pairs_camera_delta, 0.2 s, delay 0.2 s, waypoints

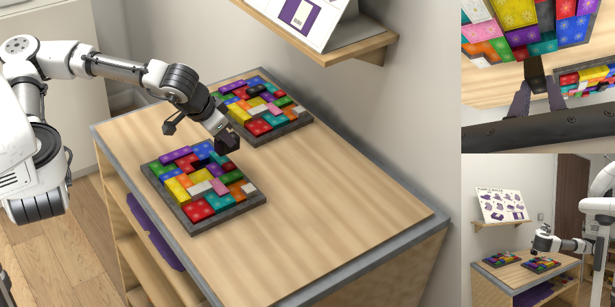R -11 -37 1310, 42 47 78, -55 -55 63, 26. Base. Camera 953, 0 -76 -65

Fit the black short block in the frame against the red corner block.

position x=-59 y=+17 z=+13 rotation rx=+0.0 ry=+0.4 rz=+0.3 grip=-11 | base forward=+0 left=+0 turn_left=+0.0
